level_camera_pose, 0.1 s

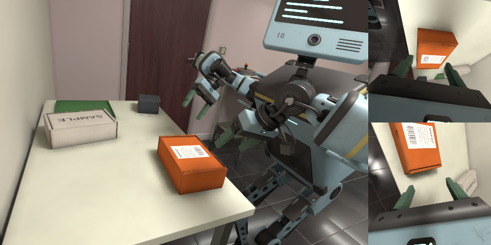R 77 272 789, -44 77 -47, -73 -61 -31, 80. L 177 264 522, -38 84 38, -89 -23 -38, 80. Base. Camera 1253, 6 38 92, 99 -16 0
R519568447456577453427439469080 L544566380462584538411477462080 B500500500

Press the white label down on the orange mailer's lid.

done
